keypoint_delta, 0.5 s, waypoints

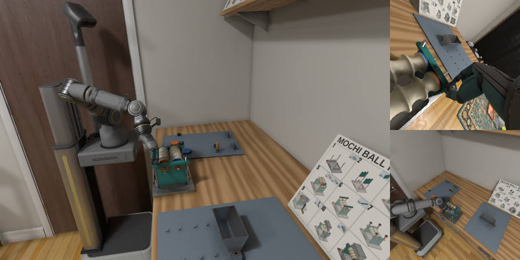R -179 434 786, 0 100 0, 46 0 -89, 9, tips 10 25 104, 13 55 105, 6 37 53. Base. Camera 1391, -2 37 93, 100 5 0

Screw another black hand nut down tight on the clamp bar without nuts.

R500498501513500492487500504t509538479i506464479m500500500 B500500500
